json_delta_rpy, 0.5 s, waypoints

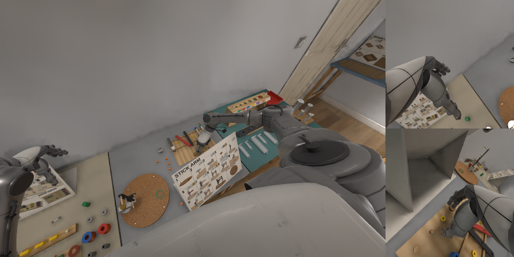R 504 -286 51, 0 0 -100, -38 93 0, 65, tips 12 12 134, 26 94 136, 7 93 135, -11 43 71. L 502 356 375, 0 0 -100, -100 0 0, 104, tips 9 10 133, 25 -112 135, 6 -113 135, -11 -113 131. Base. Head -24 52. Camera 124 -31 851, 56 -25 -79, -41 -91 0

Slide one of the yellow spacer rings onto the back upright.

{"right": {"position": {"x": -0.4, "y": -0.1, "z": 0.2}, "rotation": {"roll": -0.1, "pitch": -0.1, "yaw": 0.0}, "grip": 0.28, "thumb": {"thumb_x": 2.5, "thumb_y": 17.1, "thumb_z": 0.0}, "index": {"index_x": 0.0, "index_y": -21.4, "index_z": 0.1}, "middle": {"middle_x": 0.0, "middle_y": -21.5, "middle_z": 0.1}, "ring": {"ring_x": 0.0, "ring_y": 0.1, "ring_z": 0.4}}, "left": {"position": {"x": -0.3, "y": 0.1, "z": 0.0}}, "base": {"forward": 0.1, "left": -0.1, "turn_left": 0.0}}
